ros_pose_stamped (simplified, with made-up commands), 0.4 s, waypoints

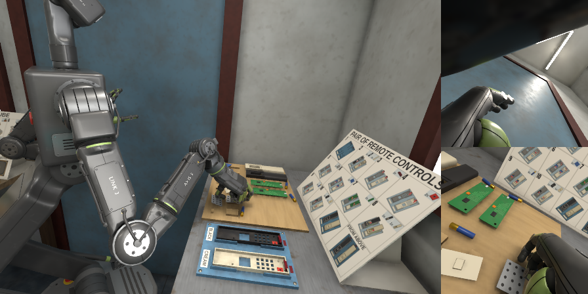R 424 -326 15, 11 13 -99, 76 -65 0, 32, tips 16 14 109, 16 79 109, 6 43 74, -10 40 66, -22 39 59. L 218 148 264, 84 -24 49, 44 -24 -86, 96, tips 15 12 123, 21 -106 124, 4 -106 125, -13 -107 122, -28 -104 102. Base. Camera -18 -821 435, 56 76 -33, 81 -58 8
right_pose: {position: {x: 0.4241, y: -0.3262, z: 0.0151}, orientation: {x: -0.905, y: -0.416, z: -0.078, w: 0.036}}
right_gripper: {position: 0.0323}
right_thumb: {thumb_x: 0.0158, thumb_y: 0.0142, thumb_z: 0.1085}
right_index: {index_x: 0.0155, index_y: 0.0795, index_z: 0.1091}
right_middle: {middle_x: 0.0065, middle_y: 0.0435, middle_z: 0.0738}
right_ring: {ring_x: -0.0096, ring_y: 0.0399, ring_z: 0.0657}
right_little: {little_x: -0.0217, little_y: 0.0392, little_z: 0.0593}
left_pose: {position: {x: 0.2177, y: 0.1478, z: 0.2637}, orientation: {x: -0.325, y: 0.383, z: -0.717, w: 0.483}}
left_gripper: {position: 0.0960}
left_thumb: {thumb_x: 0.0150, thumb_y: 0.0120, thumb_z: 0.1231}
left_index: {index_x: 0.0211, index_y: -0.1057, index_z: 0.1242}
left_middle: {middle_x: 0.0040, middle_y: -0.1062, middle_z: 0.1253}
left_ring: {ring_x: -0.0125, ring_y: -0.1069, ring_z: 0.1216}
left_little: {little_x: -0.0282, little_y: -0.1044, little_z: 0.1022}
base: {forward: 0.0000, left: 0.0000, turn_left: 0.000}

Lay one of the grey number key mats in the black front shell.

right_pose: {position: {x: 0.4244, y: -0.3265, z: 0.0131}, orientation: {x: -0.905, y: -0.416, z: -0.083, w: 0.035}}
right_gripper: {position: 0.0275}
right_thumb: {thumb_x: 0.0168, thumb_y: 0.0192, thumb_z: 0.1065}
right_index: {index_x: 0.0165, index_y: 0.0745, index_z: 0.1081}
right_middle: {middle_x: 0.0065, middle_y: 0.0435, middle_z: 0.0734}
right_ring: {ring_x: -0.0096, ring_y: 0.0399, ring_z: 0.0658}
right_little: {little_x: -0.0216, little_y: 0.0391, little_z: 0.0593}
left_pose: {position: {x: 0.2174, y: 0.1472, z: 0.2638}, orientation: {x: -0.332, y: 0.385, z: -0.715, w: 0.480}}
left_index: {index_x: 0.0211, index_y: -0.1056, index_z: 0.1242}
left_ring: {ring_x: -0.0126, ring_y: -0.1069, ring_z: 0.1215}
base: {forward: -0.0004, left: 0.0005, turn_left: 0.000}
